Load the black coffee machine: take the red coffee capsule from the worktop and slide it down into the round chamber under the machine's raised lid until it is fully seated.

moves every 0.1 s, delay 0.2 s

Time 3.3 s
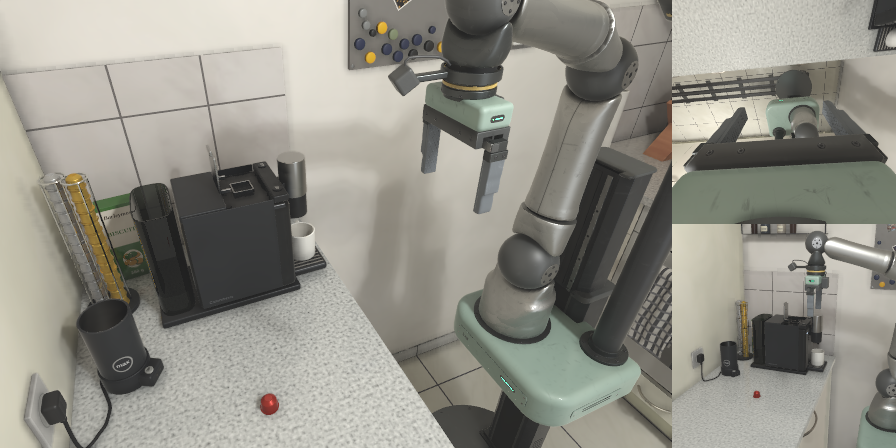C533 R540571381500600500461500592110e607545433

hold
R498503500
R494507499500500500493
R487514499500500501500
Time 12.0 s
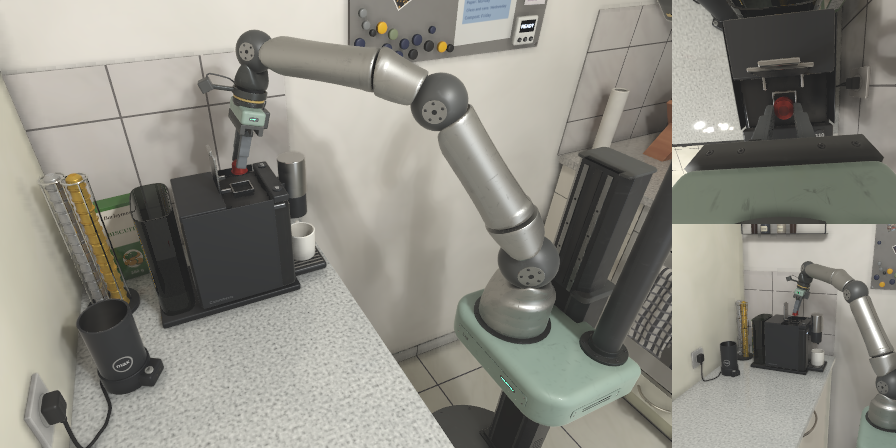C533 R447601465475596489460500592027e546561443

R500513500
R499518500
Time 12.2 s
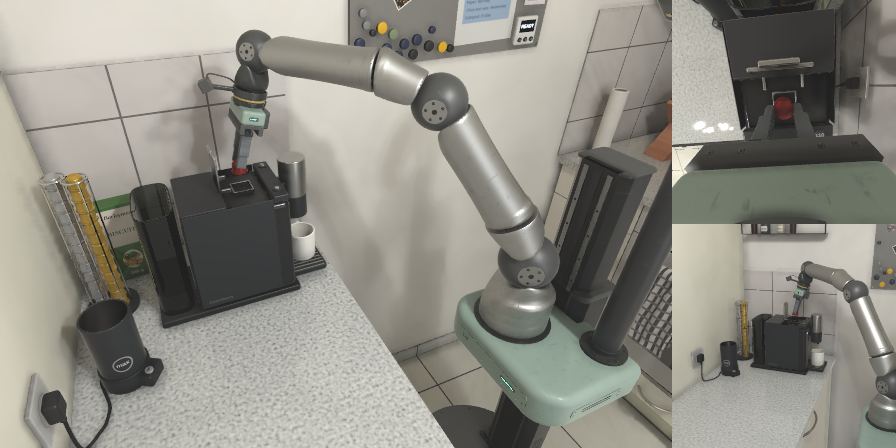C533 R447601465475596489460500592027e546561442

R499520500
R499518501
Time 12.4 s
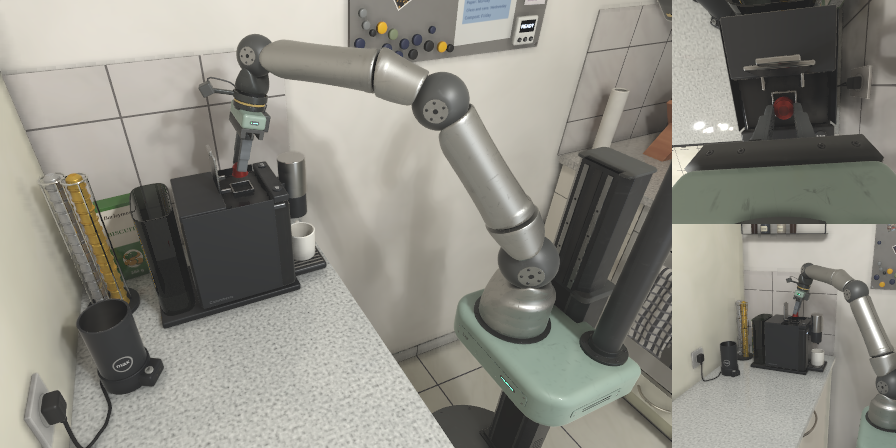C533 R447603466475596489460500592027e546560442

R500513500
R500509500
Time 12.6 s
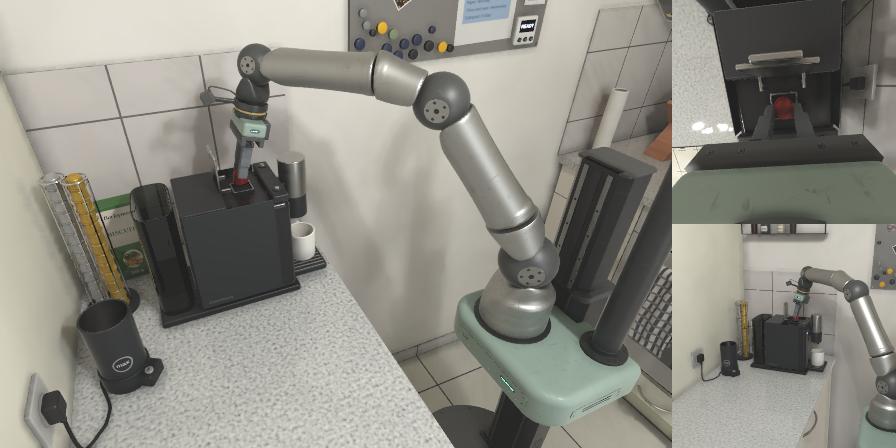C533 R447609466475596489460500592027e547560442

R500507500
R500505500
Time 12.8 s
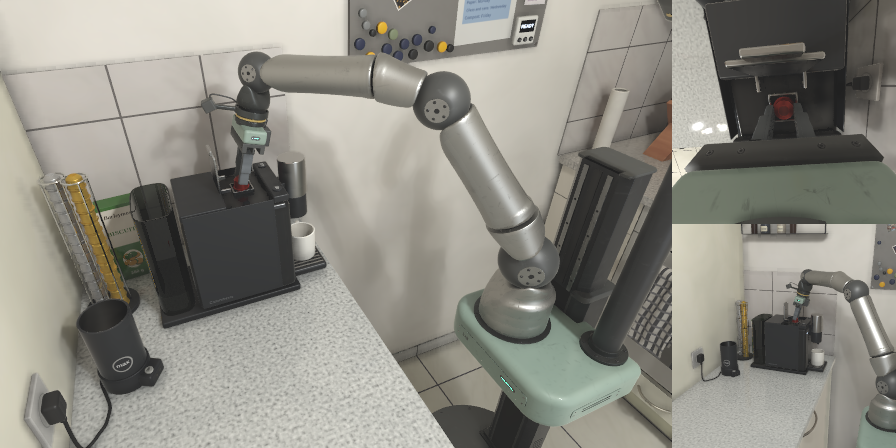C533 R446612466475596489460500592027e547560442

hold
hold
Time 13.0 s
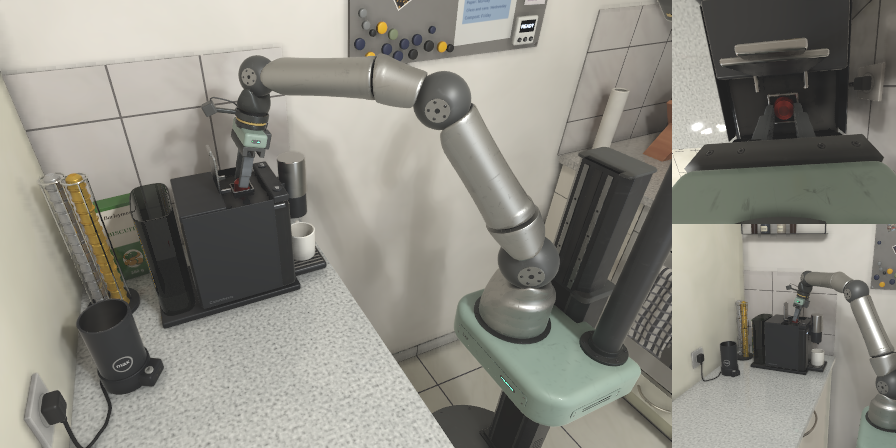C533 R446613466474596489460500592027e547560442

R500503500500500499515
hold
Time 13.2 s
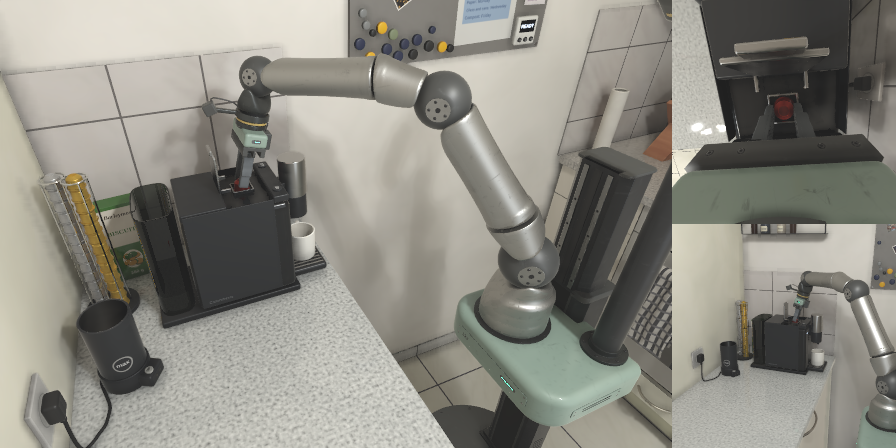C533 R446613466474596489460500592027e547560442

hold
hold
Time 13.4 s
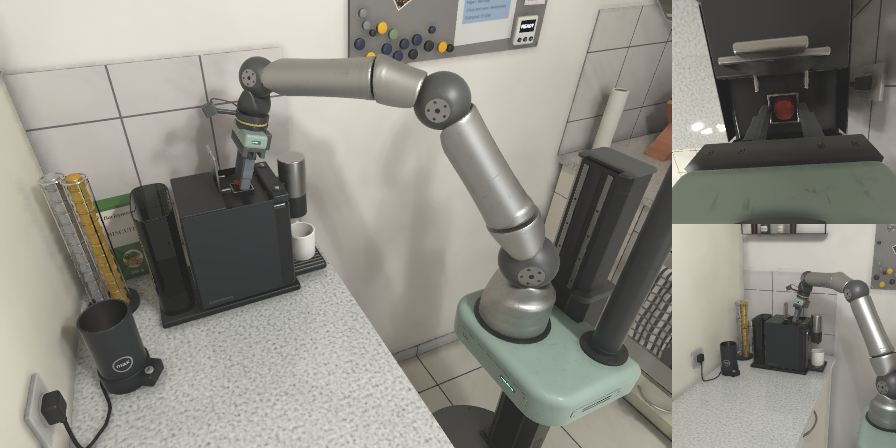C533 R446614466475596489460500592042e547560442

R500497500500500501503
R500493500
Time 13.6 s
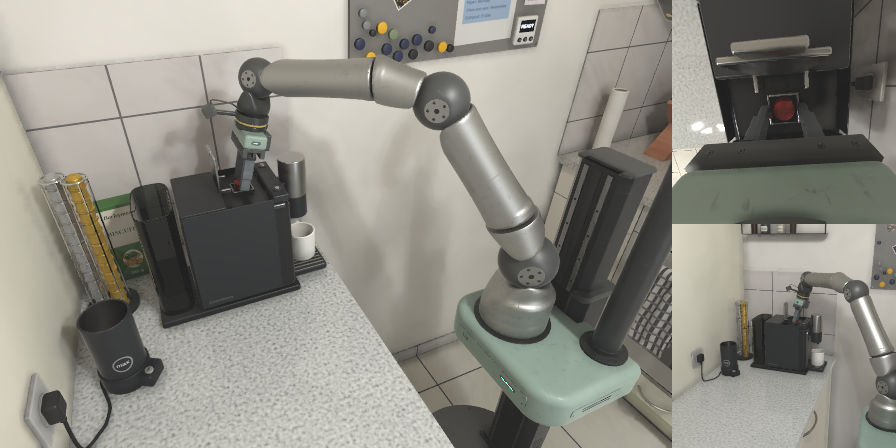C533 R446614466475596489460500592042e546560442

R501485500500500501509
R501476499499500502500
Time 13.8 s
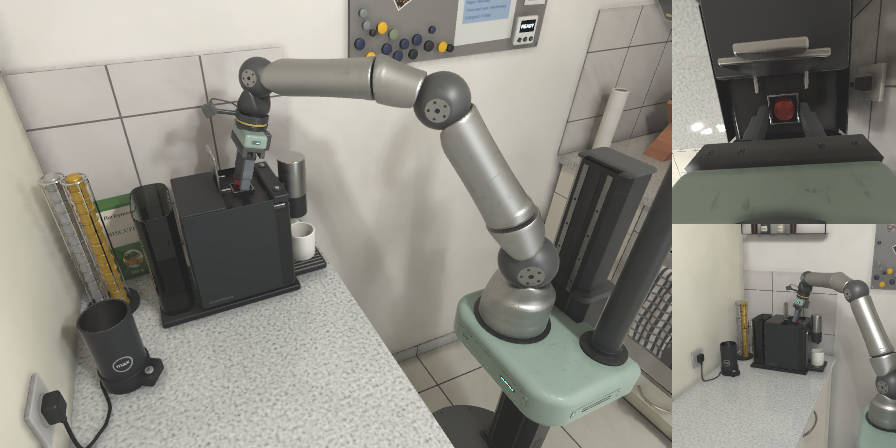C533 R446613466474596489460500592045e547560442

R507468496499500503514
R516463492498500503500
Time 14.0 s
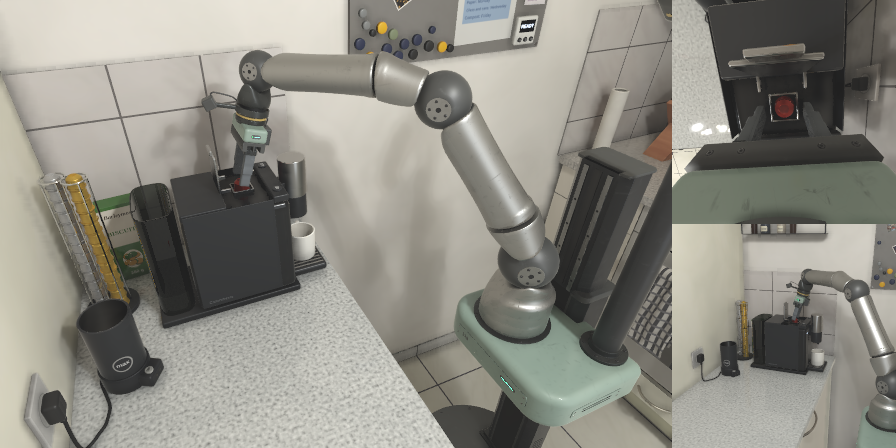C533 R447609465474596489460500592054e547560442

R521465489498500503509
R521471490499500503500
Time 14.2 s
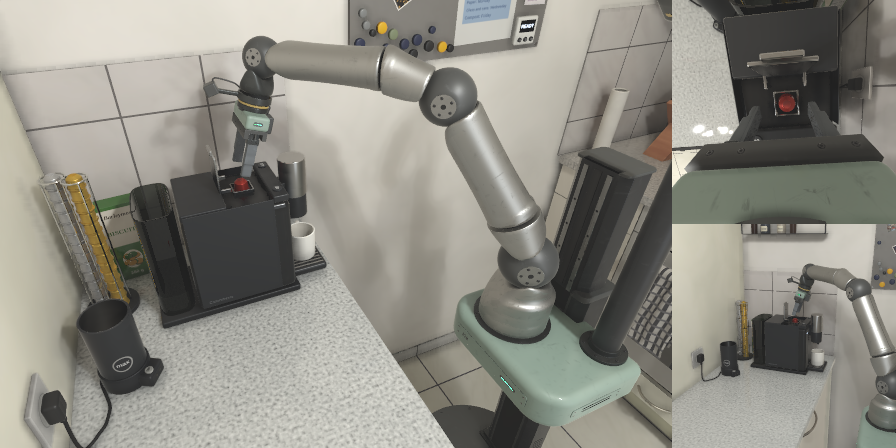C533 R449601464471595488460500592068e549559442

R517480491499499502503
R511487494
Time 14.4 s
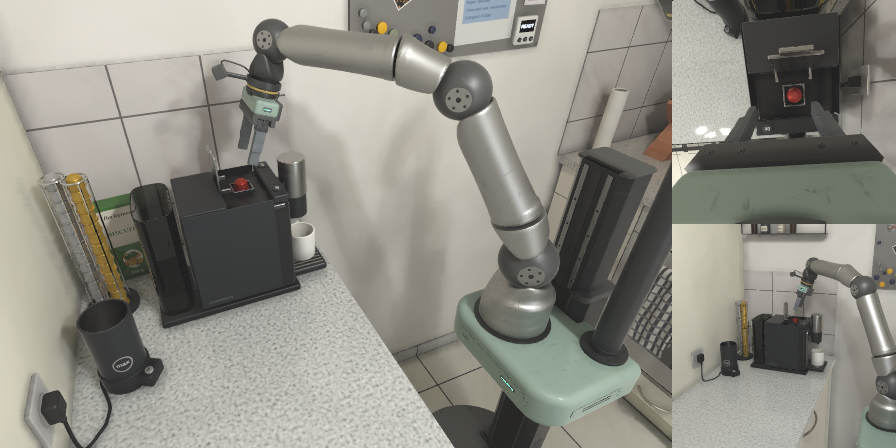C533 R454594462469594487460500592077e555555441

R505493497
R502498499500500500500
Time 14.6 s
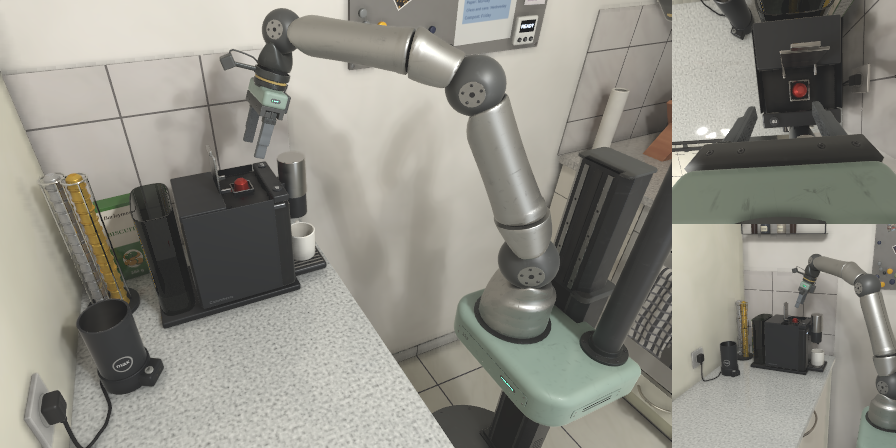C533 R457590460468594486460500591080e559553439

hold
R500500500
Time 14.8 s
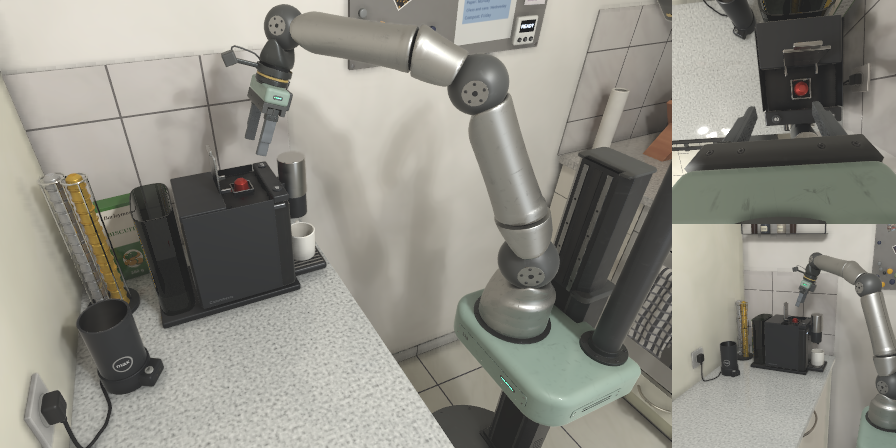C533 R458589460468594486460500591080e561552439

hold
hold
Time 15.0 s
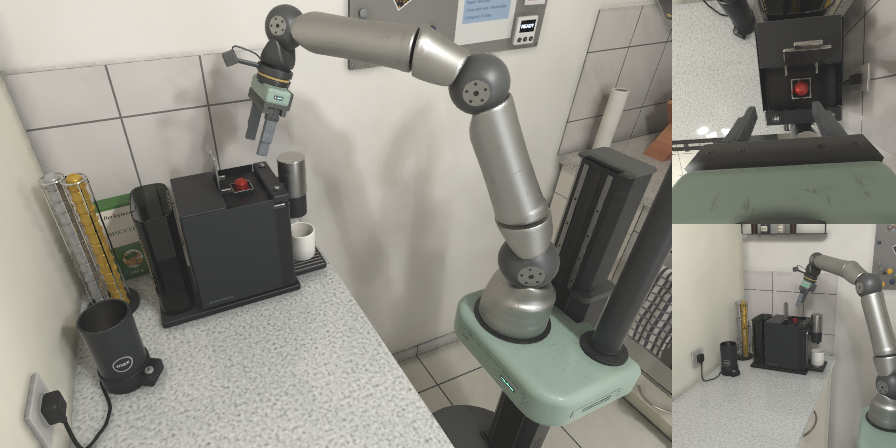C533 R458589460468593486460500591080e561552439

hold
hold
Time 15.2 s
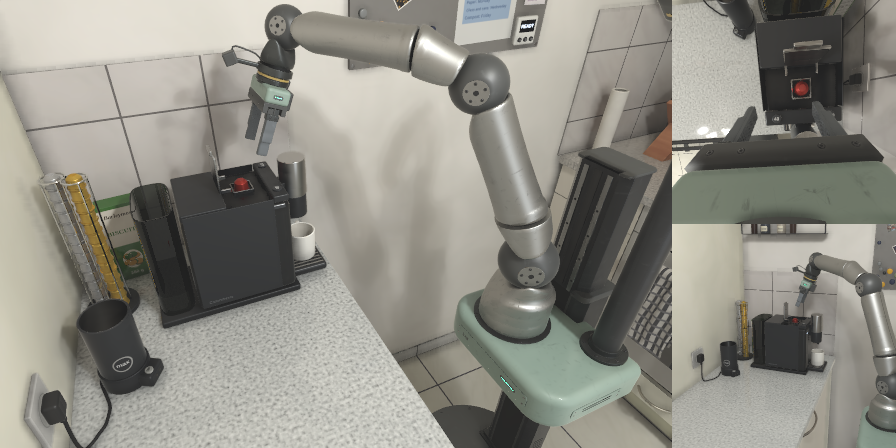C533 R458589460468593486460500591080e561552439

hold
hold
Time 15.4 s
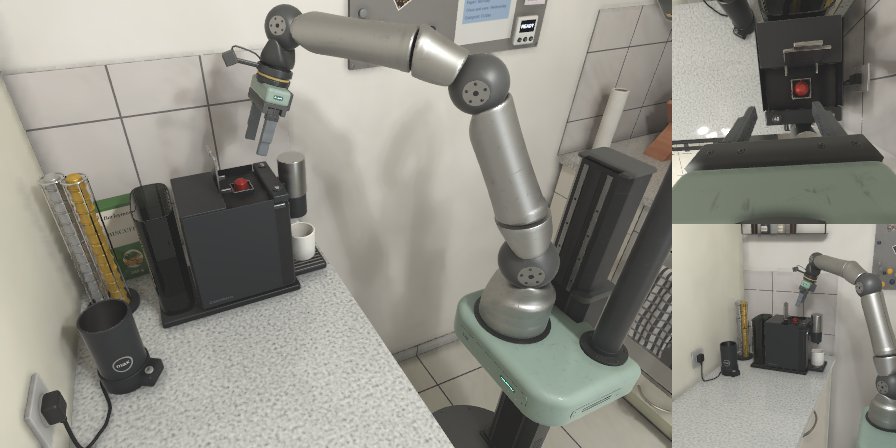C533 R458589460468594486460500591080e561552439

hold
hold
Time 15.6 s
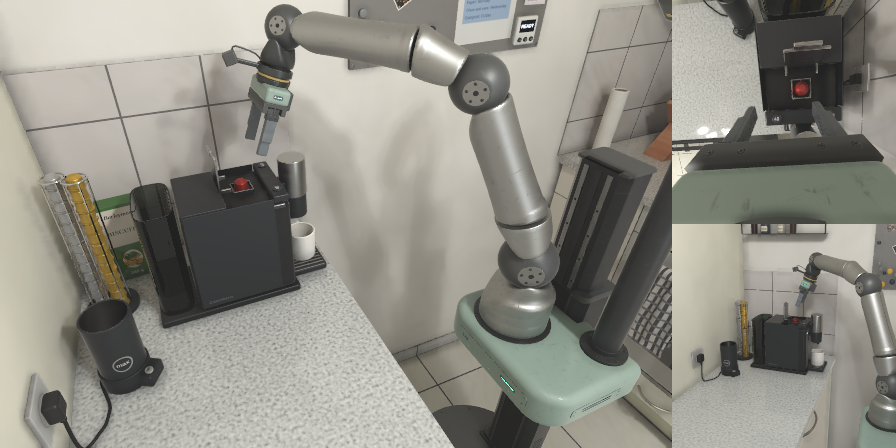C533 R458589460468594486460500591080e561552439

done
